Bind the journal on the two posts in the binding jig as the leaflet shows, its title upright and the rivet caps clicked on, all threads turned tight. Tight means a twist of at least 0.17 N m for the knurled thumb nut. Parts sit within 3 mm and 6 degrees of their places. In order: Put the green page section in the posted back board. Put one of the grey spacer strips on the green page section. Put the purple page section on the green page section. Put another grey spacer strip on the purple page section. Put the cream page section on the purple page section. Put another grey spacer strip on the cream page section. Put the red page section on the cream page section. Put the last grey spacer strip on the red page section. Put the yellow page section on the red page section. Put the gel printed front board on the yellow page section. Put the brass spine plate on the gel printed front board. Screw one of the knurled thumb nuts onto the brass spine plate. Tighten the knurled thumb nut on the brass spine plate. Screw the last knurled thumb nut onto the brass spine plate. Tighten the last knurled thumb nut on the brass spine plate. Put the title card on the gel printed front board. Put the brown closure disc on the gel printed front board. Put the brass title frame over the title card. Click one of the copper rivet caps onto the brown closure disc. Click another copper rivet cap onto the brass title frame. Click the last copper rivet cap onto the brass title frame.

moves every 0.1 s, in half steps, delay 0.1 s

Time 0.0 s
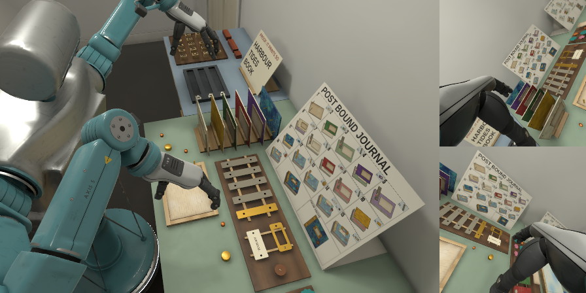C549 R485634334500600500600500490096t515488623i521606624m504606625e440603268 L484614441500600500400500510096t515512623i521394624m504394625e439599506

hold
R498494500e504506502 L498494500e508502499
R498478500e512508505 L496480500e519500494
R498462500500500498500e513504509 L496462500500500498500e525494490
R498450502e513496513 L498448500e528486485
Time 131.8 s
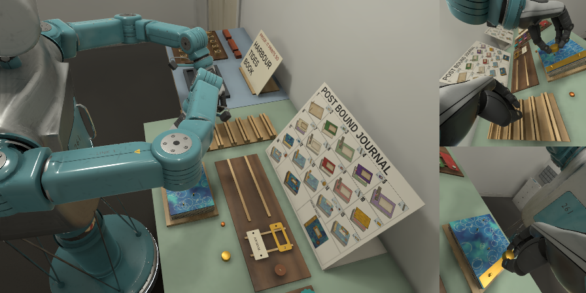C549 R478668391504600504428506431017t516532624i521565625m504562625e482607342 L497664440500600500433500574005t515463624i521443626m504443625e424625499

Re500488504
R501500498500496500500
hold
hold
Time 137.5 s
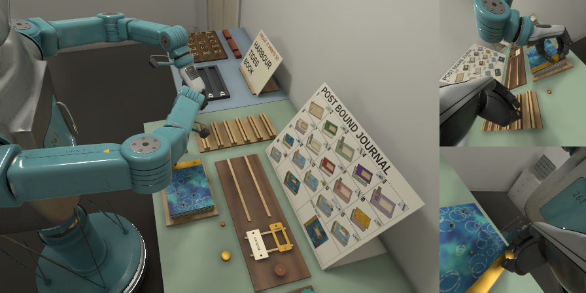C549 R464680393508600501404508471016t516531625i521564624m504561625e468615335 L482664443500600500433500574005t515463624i521443626m504443625e409625502

R500502500501616498500
R502502501499618497500e496490412
R501502503499618497500
R502502501499614497500e491474427
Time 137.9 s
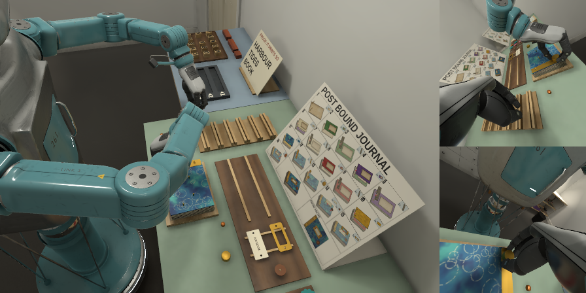C549 R464680393508599493422511561016t516531625i521564624m504560625e468613317 L482664443500600500433500574005t515463624i521443626m504443625e409625502

R502500501499610497500e491456445
R501500503499600497500t500513496i499495499e493446463
R501500503500588500500
R502500501499582502500e496486485
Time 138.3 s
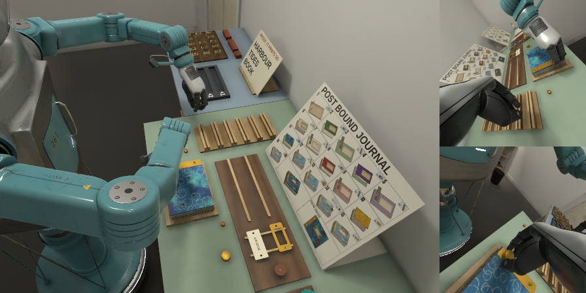C549 R464680393502599488482512598017t516530625i521564624m504560625e467604309 L482664443500600500433500574005t515463624i521443626m504443625e409625502

R502500501500582500500
R502502501500584500500
R502502501500588500500
R503502499500600500500
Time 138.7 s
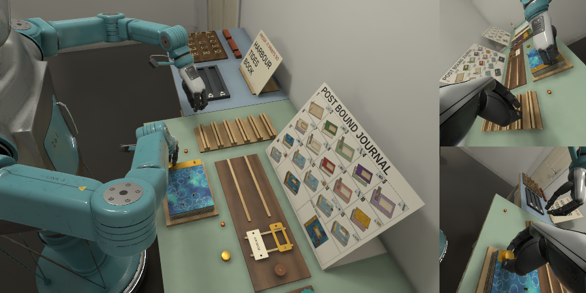C549 R464680393495599489541512590017t515530625i521564624m504560625e466607307 L482664443500600500433500574005t515463624i521443626m504443625e409625502

R503500499498612499500
R503500499498616499500
R503502499500618500500e510530576
R501502498500618500500
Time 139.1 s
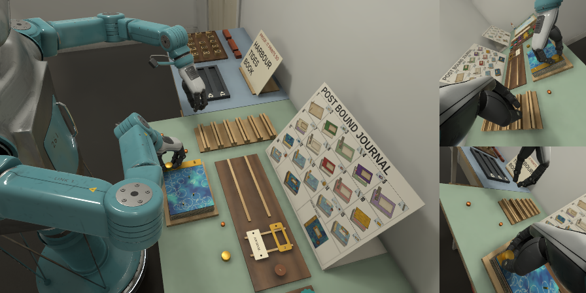C549 R464680393488599497594513532017t515530625i521564624m504560625e468614318 L482664443500600500433500574005t515463624i521443626m504443625e409625502

R501500498498618499500e501528585
R498500499497618501500e501494589
R499500497497618501500e499476586
R499500497497616501500e496480573
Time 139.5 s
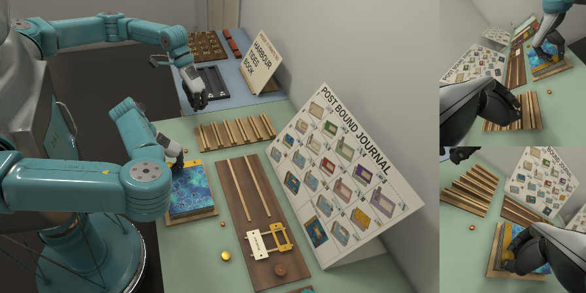C549 R464680393489599506591513460017t515530625i521564624m504560625e468615335 L482664443500600500433500574005t515463624i521443626m504443625e409625502

R498500499497602501500e494482555
R498500499497562501500e496478536
Rt501509498i500497500m500497499
Rt500502500i500499500m500499500
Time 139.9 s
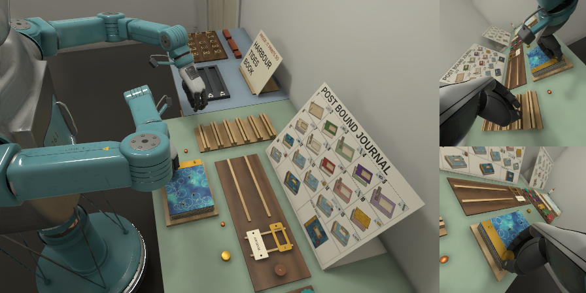C549 R464680393494599510554512416017t515530625i521564625m504560625e467611342 L482664443500600500433500574005t515463624i521443626m504443625e409625502

R501498498t500499500i500501500m500501500
Rt500499500i500501500m500502500
Rt500499500i500502500m500503500
R500500500t500498500i500503500m500503500
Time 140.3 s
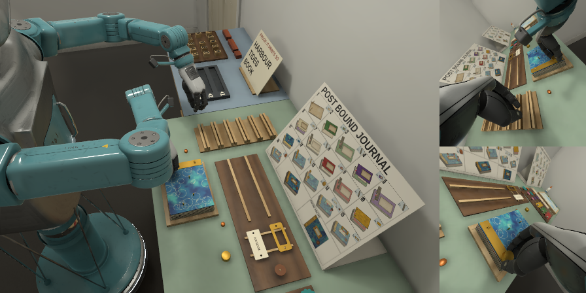C549 R464680393493599510553512416021t515528625i521565625m504562625e468611342 L482664443500600500433500574005t515463624i521443626m504443625e409625502

Rt500494499i500507500m500507500
Ri500505500
Rt500497499
Ri500499501
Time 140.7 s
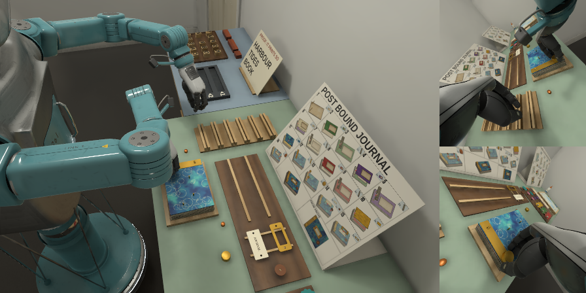C549 R464680393493599510553512416032t515523624i521571625m504569625e468611342 L482664443500600500433500574005t515463624i521443626m504443625e409625502

Rt500501500
Ri500499500
hold
hold
R502498501502452501500e503478484
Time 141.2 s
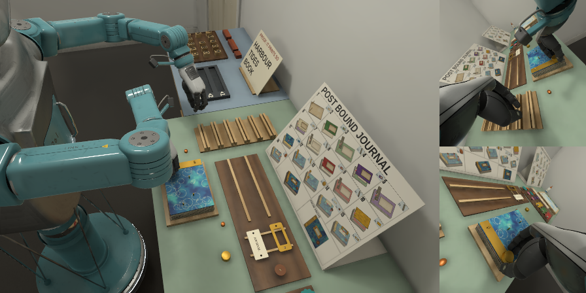C549 R464680393493599510556512418031t515524624i521570625m504569625e468611342 L482664443500600500433500574005t515463624i521443626m504443625e409625502

R504496502504404502500
R502496501501380503500
R500500500501378503500e503464437
R501500503500380500500
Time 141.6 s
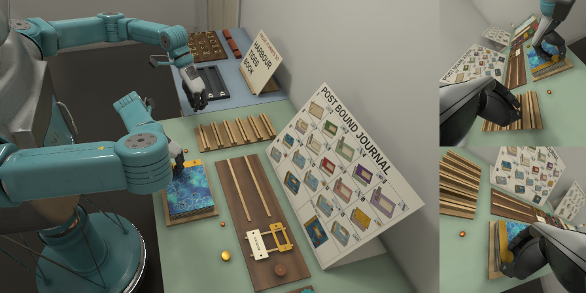C549 R464680393486599503597514478031t515524624i521570625m504569625e469604332 L482664443500600500433500574005t515463624i521443626m504443625e409625502

R499498502500380500500e498470426
R499500502502380501500
R499500502501380503500e491472427
R499500502501384503500
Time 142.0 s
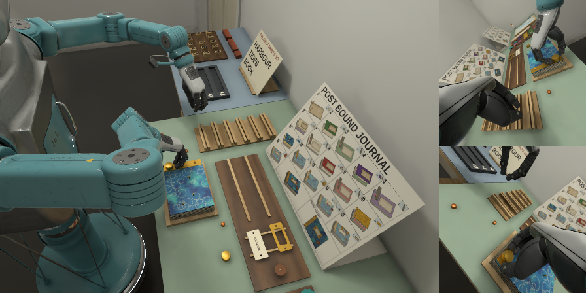C549 R464680393489599491579515560031t515524624i521570625m504569625e468598318 L482664443500600500433500574005t515463624i521443626m504443625e409625502

R499498502502388501500e488456470
R499498502502406501500e490448497
R501498503502426501500
R501500503502438501500
